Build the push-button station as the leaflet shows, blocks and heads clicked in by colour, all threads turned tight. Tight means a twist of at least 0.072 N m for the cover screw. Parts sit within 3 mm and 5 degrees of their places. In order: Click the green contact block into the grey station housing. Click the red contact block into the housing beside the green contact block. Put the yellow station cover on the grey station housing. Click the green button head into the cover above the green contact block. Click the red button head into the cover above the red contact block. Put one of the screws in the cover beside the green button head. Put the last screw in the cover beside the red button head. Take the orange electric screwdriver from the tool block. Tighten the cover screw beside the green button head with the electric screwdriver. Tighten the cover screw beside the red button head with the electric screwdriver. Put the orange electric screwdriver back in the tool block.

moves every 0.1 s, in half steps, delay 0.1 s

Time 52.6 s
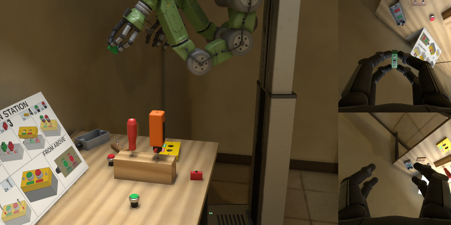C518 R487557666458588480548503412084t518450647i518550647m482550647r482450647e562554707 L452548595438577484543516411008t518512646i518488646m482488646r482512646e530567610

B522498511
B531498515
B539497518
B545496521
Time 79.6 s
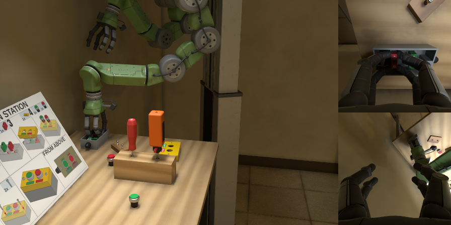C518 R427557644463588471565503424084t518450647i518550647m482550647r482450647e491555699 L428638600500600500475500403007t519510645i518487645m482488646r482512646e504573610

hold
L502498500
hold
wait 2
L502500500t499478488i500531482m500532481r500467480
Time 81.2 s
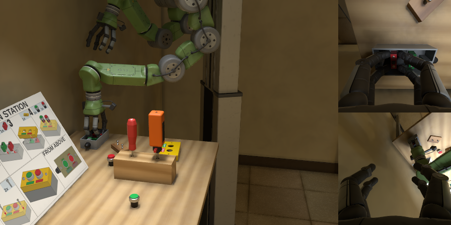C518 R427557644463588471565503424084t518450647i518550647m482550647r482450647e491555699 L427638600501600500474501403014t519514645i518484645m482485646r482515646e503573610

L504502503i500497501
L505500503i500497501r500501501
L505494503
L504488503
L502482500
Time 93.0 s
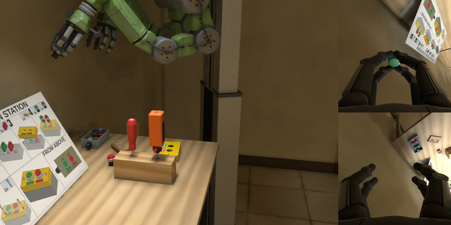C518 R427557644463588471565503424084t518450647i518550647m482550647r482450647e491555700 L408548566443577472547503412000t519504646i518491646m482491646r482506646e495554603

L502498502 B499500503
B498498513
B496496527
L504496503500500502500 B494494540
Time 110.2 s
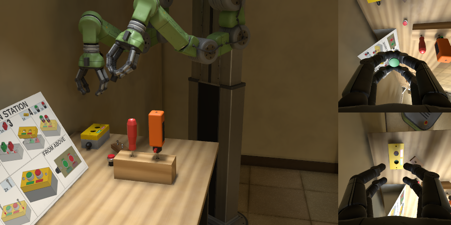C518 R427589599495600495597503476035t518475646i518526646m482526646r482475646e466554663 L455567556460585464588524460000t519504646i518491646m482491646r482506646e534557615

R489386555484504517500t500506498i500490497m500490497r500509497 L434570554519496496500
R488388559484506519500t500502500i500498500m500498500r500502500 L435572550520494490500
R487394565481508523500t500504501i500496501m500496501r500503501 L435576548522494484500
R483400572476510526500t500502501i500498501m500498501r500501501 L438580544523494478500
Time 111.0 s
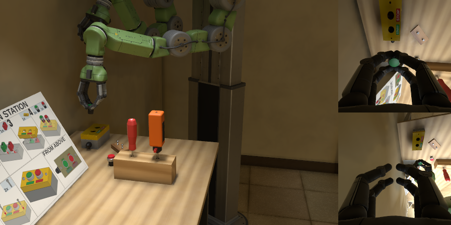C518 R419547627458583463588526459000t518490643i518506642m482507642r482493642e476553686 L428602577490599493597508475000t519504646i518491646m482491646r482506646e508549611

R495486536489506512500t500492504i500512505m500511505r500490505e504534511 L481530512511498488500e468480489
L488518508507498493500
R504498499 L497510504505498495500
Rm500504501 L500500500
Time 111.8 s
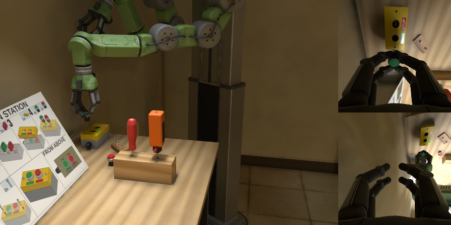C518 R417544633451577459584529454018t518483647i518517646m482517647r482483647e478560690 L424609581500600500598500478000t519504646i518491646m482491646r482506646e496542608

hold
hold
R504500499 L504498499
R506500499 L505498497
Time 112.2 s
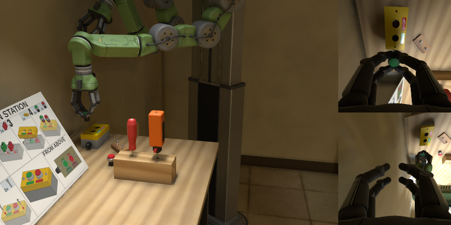C518 R417544633451577459584529454018t518483647i518517646m482517647r482483647e478560690 L424609581500600500598500478000t519504646i518491646m482491646r482506646e496542608

R506498499
hold
hold
L505508513
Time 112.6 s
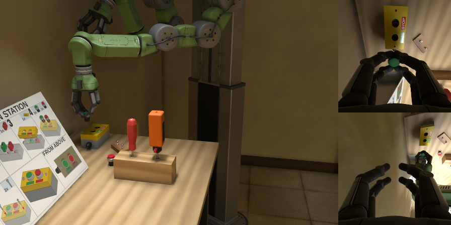C518 R418544633451577459584529454018t518483647i518517646m482517647r482483647e478560690 L424609580500600500598500478000t519504646i518491646m482491646r482506646e496542608

L509518526
L513526537500502500500
L514528542
L511530535
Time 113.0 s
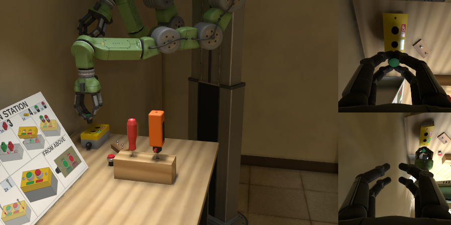C518 R418544633451577459584529455018t518483647i518517646m482517647r482483647e478560690 L425614586500600500597500477000t519504646i518491646m482491646r482506646e498546611

L507532524
L506530511
L504526503
L502520500
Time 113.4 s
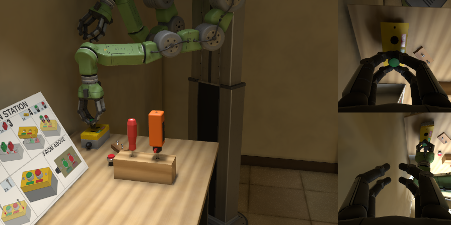C518 R418544633451577459584529454018t518483647i518517646m482517647r482483647e478560690 L427621591500600500597500477000t519504646i518491646m482491646r482506646e500550614

L504516501
L502508500
L502506500
hold
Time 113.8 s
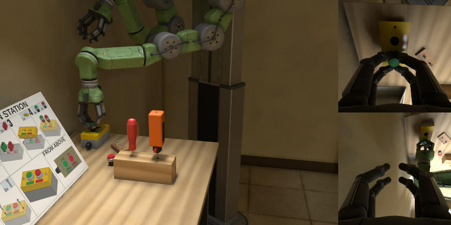C518 R418544633451577459584529455018t518483647i518517646m482517647r482483647e478560690 L426624590500600500597500477000t519504646i518491646m482491646r482506646e500551614

hold
hold
L504506501
L504512501r500488495
L504512501t499496498i500508496m500509496r500492496
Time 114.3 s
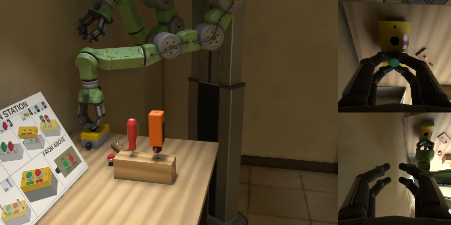C518 R418544633451577459584529455018t518483647i518517646m482517647r482483647e478560690 L426625590500600500597500477000t519504645i518491646m482491646r482506646e500551613

Lt499502500i500502499m500503499r500499499
L504512501t499509501i500496501m500496501r500506501
L504512501t499507501i500498501m500498501r500505501
L506512501t499512502i500492502m500492501r500509501
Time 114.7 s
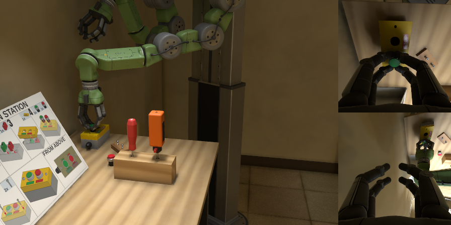C518 R418544633451577459584529454018t518483647i518517646m482517647r482483647e478560690 L426626590500600500597500477000t519507645i518491645m482491646r482508646e499551613

L504506501t499507501i500494501m500495500r500506500
Lt500510500i500489501m500491500r500511500
Lt500506500i500492500m500495500r500506500
Lt500503500i500493500r500503500
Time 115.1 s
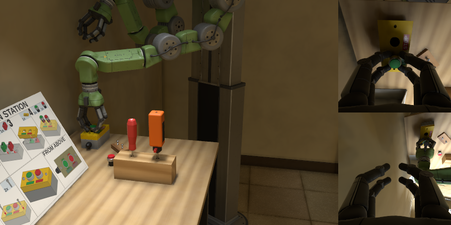C518 R418544633451577459584529455018t518483647i518517646m482517647r482483647e478560690 L426627590500600500597500477017t518518647i518484647m482484646r482516647e499552613

L502496500t500499500i500495500
L502482500t500498500i500501500
L500466500
L502460500i500503500
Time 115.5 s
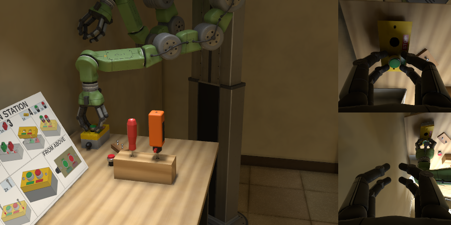C518 R418544633451577459584529454018t518483647i518517646m482517647r482483647e478560690 L426626591500600500597500477026t518520647i518477647m482481647r482520647e500552613

L502462500t500497500i500503500m500503500r500497500
L501478496t500495500i500505500m500505500r500495500
L500494492t500495500i500505500r500495500
L500500490t500495500i500505500m500505500r500495500
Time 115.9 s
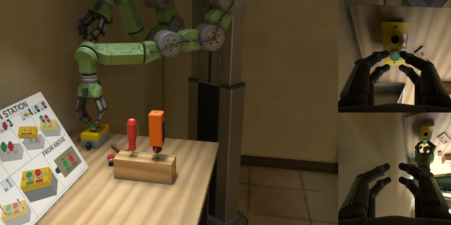C518 R418544633451577459584529454018t518483647i518517646m482517647r482483647e478560690 L426619590500600500597500477020t518517647i518481647m482483647r482518647e500549613

L500500490t500495500i500505500m500505500r500495500
L502500490t500495500i500505500m500505500r500495500
L500498490t500495500i500505500m500505500r500495500
L500498490t500495500i500506500m500505500r500495500
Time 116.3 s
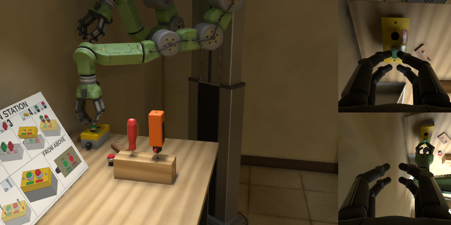C518 R418544633451577459584529455018t518483647i518517646m482517647r482483647e478560690 L425619588500600500597500477007t518511647i518487647m482488647r482512647e499548612

L502500492t500495500i500506500m500505500r500495500
Li500506500m500505500r500495500
L502498498t500496499i500505498m500505498r500495498
Lt500492496i500511495m500511495r500489495
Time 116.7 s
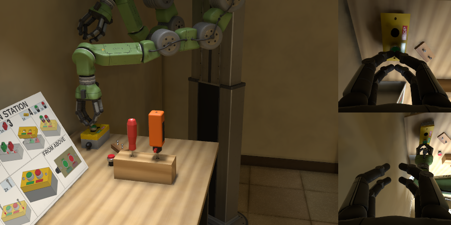C518 R418544633451577459584529454018t518483647i518517646m482517647r482483647e478560690 L425619586500600500597500477000t518506647i518492648m482493647r482507647e498548611

Lt500495498i500506497m500506497r500494497
Lt500495498i500506497m500506498r500494498
L502508500
L502516500t500496498
L504520501
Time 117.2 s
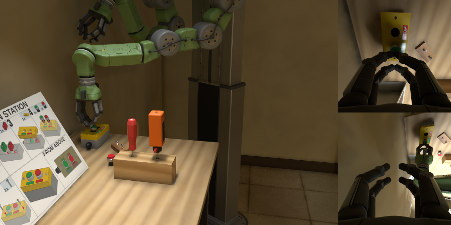C518 R418544633451577459584529454018t518483647i518517646m482517647r482483647e478560690 L425621586500600500597500477000t518505647i518493647m482494647r482506647e498548611

L506522501r500495497
L507524504500500498500i500505498m500505497
L512530502t500481489i500528484m500528483r500472483
R500500498 L514538503501500496500t500467475i500546461m500545460r500455461
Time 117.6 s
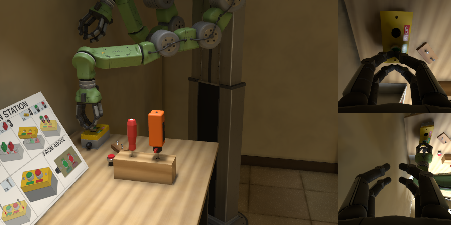C518 R418544633451577459584529454018t518483647i518517646m482517647r482483647e478560690 L425623586500600500597500477000t518504646i518492646m482494647r482506646e497549611

L516542503t500460465i500553445m500551444r500448444
L514536503m500551445r500449445
Lt500461467i500552447r500449446
hold
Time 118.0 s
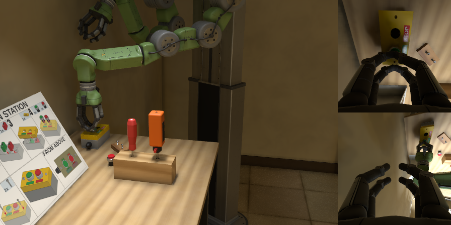C518 R418544633451577459584529454018t518483647i518517646m482517647r482483647e478560690 L425625586500600501597500478000t518502644i518494644m482496645r482504645e497549610

hold
L510520502t500465472i500550455m500548453r500452453
L506504501498500498500t500480487i500534478m500532477r500468477
L502472500498500500500t500501500i500506498m500504497r500496497
L505438495498498502500t500508502i500496502m500494501r500505501e511488504
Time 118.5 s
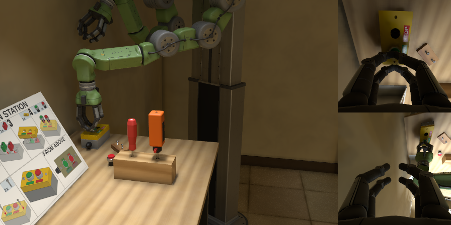C518 R417544633451577459584529455018t518483647i518517646m482517647r482483647e478560690 L425624586501600501597499478000t518503645i518494645m482495646r482505645e497549610

L520418473498482502500t500512502i500491501m500489501r500511501e518484493
L539422451498464500500t500515501i500485501m500485501r500515501
L549436429500448500500t500513501i500486501m500486501r500514501
L555458413500440500500
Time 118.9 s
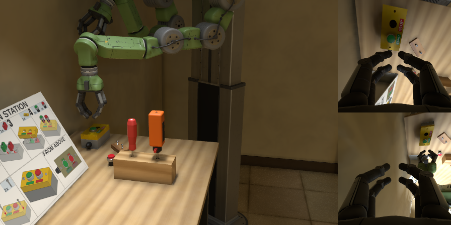C518 R418544633451577459584529455018t518483647i518517646m482517647r482483647e478559691 L430608578499600500600501496017t518517647i518484646m482484646r482516646e501546609

L558486408500438498500i500495500
L557512410500438498500r500502500
L554538415500440500500
L553558421500444500500
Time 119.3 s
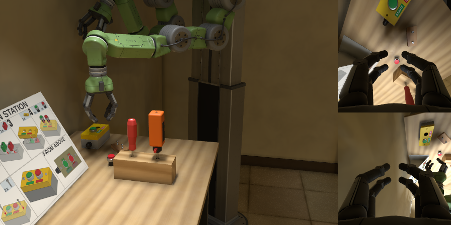C518 R418544633451577459584529455018t518483647i518517646m482517647r482483647e478559690 L442607558500600500590500543029t518522647i518477647m482477647r482523647e507543601

L544568434498452500500
L538570447498462500500
L523558470498478500500
L508540489
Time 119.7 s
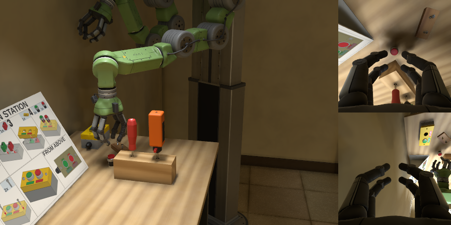C518 R418544633451577459584529455018t518483647i518517646m482517647r482483647e478559691 L451622544501600501571499570030t518522647i518477647m482477647r482523647e509547593

L502524498498500502500
L502514502
L504508503
L504504503
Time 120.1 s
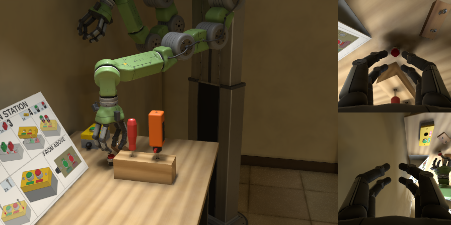C518 R418544633451577459584529455018t518483647i518517646m482517647r482483647e478559691 L451627543500600500571500571030t518522647i518477647m482477647r482523647e510549592

hold
hold
hold
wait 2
L501498504
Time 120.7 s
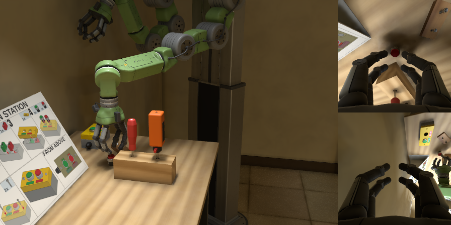C518 R418544633451577459584529455018t518483647i518517646m482517647r482483647e478559690 L451628543500600500571500571030t518522647i518477647m482477647r482523647e510549592

hold
hold
hold
L497520505
L494542511
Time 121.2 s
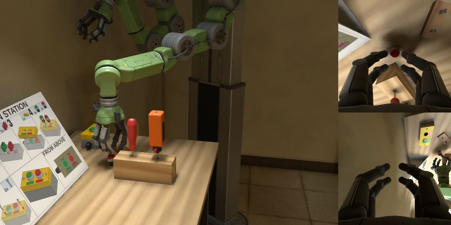C518 R418544633451577459584529455018t518483647i518517646m482517647r482483647e478559691 L451628544500600500571500571030t518522647i518477647m482477647r482523647e510549592

L496544509
L499534504
L502518500
hold
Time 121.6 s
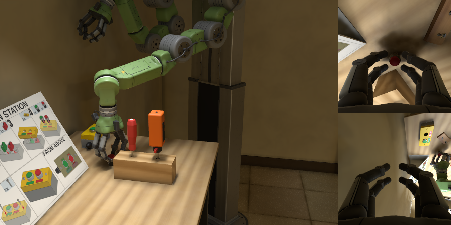C518 R418544633451577459584529455018t518483647i518517646m482517647r482483647e478559690 L450637545500600500571500571030t518522647i518477647m482477647r482523647e507551591

hold
Lt500496500i500503500m500504500r500497500
L502498502t500494500i500505500m500506500r500495500
Lt500494500r500495500
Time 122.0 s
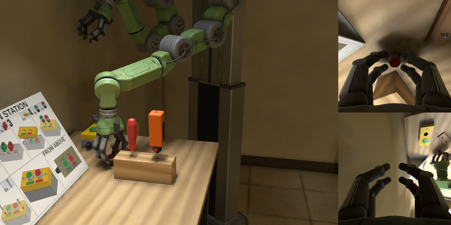C518 R418544633451577459584529455018t518483647i518517646m482517647r482483647e478559691 L450637545500600500571500571029t518522647i518477647m482478647r482523647e508551591

Lt500494500i500505500m500506500r500495500
Lt500494500i500505500m500506500r500495500
Lt500494500i500505500m500506500r500495500
Lt500494500i500505500m500506500r500494500
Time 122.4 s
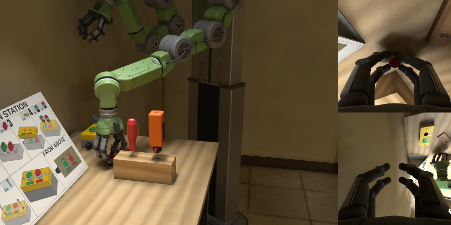C518 R418544633451577459584529455018t518483647i518517646m482517647r482483647e478559690 L450637545500600500571500571015t518514647i518483647m482485647r482517647e508551591

Lt500494500i500505500m500506500r500494500
Lt500493499i500505500m500507499r500494500
Li500505500m500507499r500494500
Lt500497499i500501500m500505499r500498500
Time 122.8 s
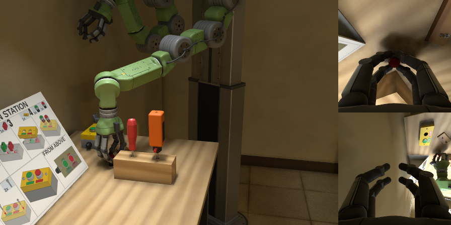C518 R418544633451577459584529455018t518483647i518517646m482517647r482483647e478559691 L450637545500600500571500571004t518508648i518488647m482489648r482511647e508551591

Lt500495497i500506497m500508496r500494497
Lt500491496i500511495m500513494r500489494
Lt500489495i500514494m500516492r500486493
Li500513494
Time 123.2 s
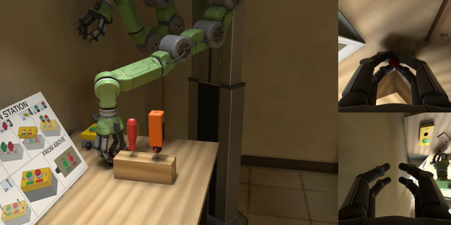C518 R418544633451577459584529455018t518483647i518517646m482517647r482483647e478559690 L450637545500600500571500571001t519506647i518490646m482491647r482508647e508551591

hold
hold
L502478502
L502456502
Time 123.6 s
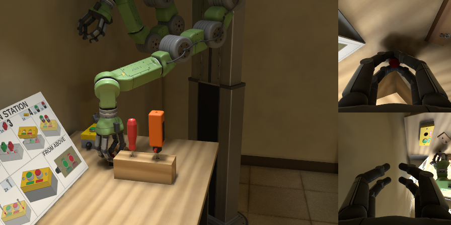C518 R418544633451577459584529455018t518483647i518517646m482517647r482483647e478559691 L450637545500600500571500571000t520505646i518491646m482493646r482507646e508551591

L500432508500504500500e508492510
L496416518500510500500
L482412539500522502500
L471418561500536502500
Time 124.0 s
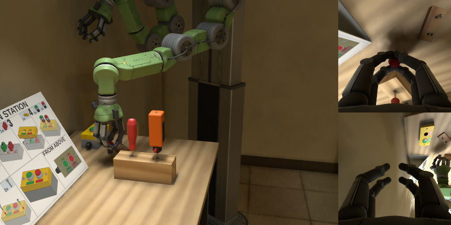C518 R418544633451577459584529455018t518483647i518517646m482517647r482483647e478559691 L449624547500600499573501568000t520505646i518491646m482493646r482507646e510550594

L464424574498546502500
L459432579498550502500
L455448589500554500500
L452466594500558498500
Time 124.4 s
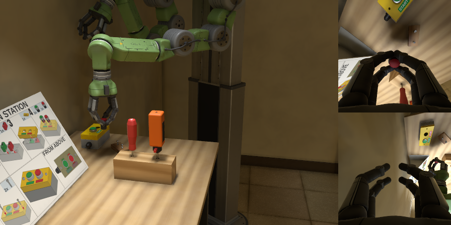C518 R418544633451577459584529454018t518483647i518517646m482517647r482483647e478559691 L442607561497600498591504542000t520505646i518491646m482493646r482507646e510546603

L452492594500560498500
L455512591503558496500
L465522572503546496500
L475520552502534498500
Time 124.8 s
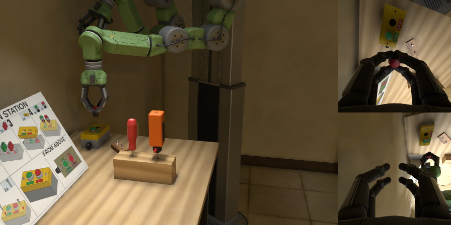C518 R418544633451577459584529454018t518483647i518517646m482517647r482483647e478559691 L431605582499600499600501498000t520505646i518491646m482493646r482507646e504545611

L484516536500522498500
L491510523500514500500
L498504512502508500500
L499500506
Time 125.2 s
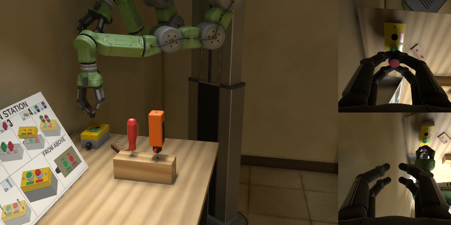C518 R417544633451577459584529454018t518483647i518517646m482517647r482483647e478559691 L426609590500600500598500479000t520505646i518491646m482493646r482507646e500545614

hold
hold
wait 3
L504498499
hold
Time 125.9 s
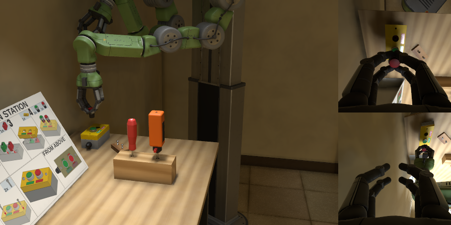C518 R418544633451577459584529455018t518483647i518517646m482517647r482483647e478559691 L426609591500600501598500478000t520505646i518491646m482493646r482507646e500545614

L504498499
hold
hold
L505508513500502500500
L509518526
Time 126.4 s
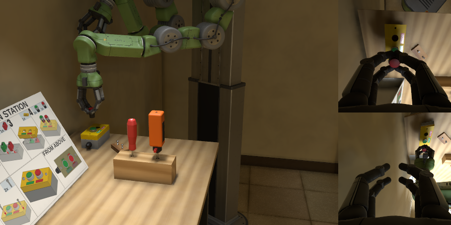C518 R418544633451577459584529455018t518483647i518517646m482517647r482483647e478559691 L426609591500600501598500478000t520505646i518491646m482493646r482507646e500545614

L511526537498502502500
L512530541
L512530533
L508530520
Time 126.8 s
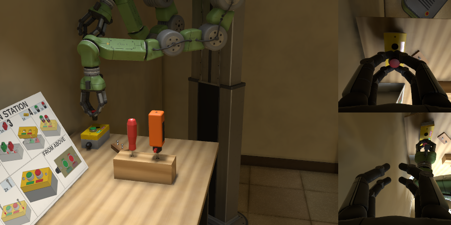C518 R418544633451577459584529455018t518483647i518517646m482517647r482483647e478559691 L428615598500600500597500477000t520505646i518491646m482493646r482507646e503550618

L504528511
L504526503
L502520498
L502516500
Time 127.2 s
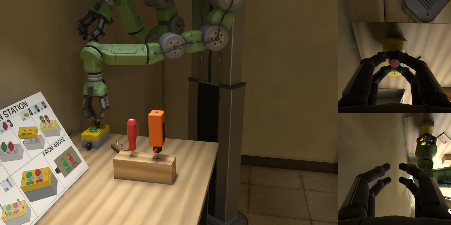C518 R418544633451577459584529455018t518483647i518517646m482517647r482483647e478559690 L429621601500600500597500477000t520505646i518491646m482493646r482507646e504552619

L502508500
L504506501
hold
hold
